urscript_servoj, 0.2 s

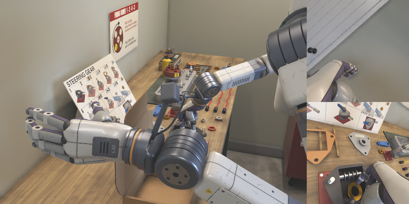R joints 33 47 -66 102 23 -73 87, 486 -247 75, -15 11 -98, 86 -47 -18, 22, tips 15 21 124, 16 71 125, 6 45 62, -10 43 56, -22 41 51. L joints -33 18 49 136 54 -24 75, 400 467 458, 91 -40 3, -40 -91 -9, 96, tips 15 12 123, 21 -106 124, 4 -106 125, -13 -107 122, -28 -104 102. Torso joints 927. Base. Camera -19 886 725, 46 -79 -39, -86 -51 2
servoj([0.5749, 0.8272, -1.1489, 1.7761, 0.4054, -1.2675, 1.5156]) # right
rq_move(197) # right
set_thumb([0.015, 0.021, 0.124]) # right
set_index([0.016, 0.071, 0.125]) # right
set_middle([0.006, 0.045, 0.062]) # right
set_ring([-0.010, 0.043, 0.056]) # right
set_little([-0.022, 0.041, 0.051]) # right
servoj([-0.5706, 0.3220, 0.8616, 2.3652, 0.9437, -0.4156, 1.3175]) # left
rq_move(0) # left
set_thumb([0.015, 0.012, 0.123]) # left
set_index([0.021, -0.106, 0.124]) # left
set_middle([0.004, -0.106, 0.125]) # left
set_ring([-0.013, -0.107, 0.122]) # left
set_little([-0.028, -0.104, 0.102]) # left
set_torso([0.927])
set_base([0.000, 0.000, 0.0000])

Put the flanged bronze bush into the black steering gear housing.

servoj([0.5762, 0.8263, -1.1449, 1.7686, 0.4082, -1.2663, 1.5167]) # right
rq_move(238) # right
set_thumb([0.017, 0.042, 0.119]) # right
set_index([0.018, 0.050, 0.119]) # right
set_ring([-0.010, 0.044, 0.055]) # right
set_little([-0.021, 0.041, 0.051]) # right
servoj([-0.5713, 0.3218, 0.8619, 2.3654, 0.9445, -0.4148, 1.3172]) # left
set_base([0.000, 0.000, 0.0001])
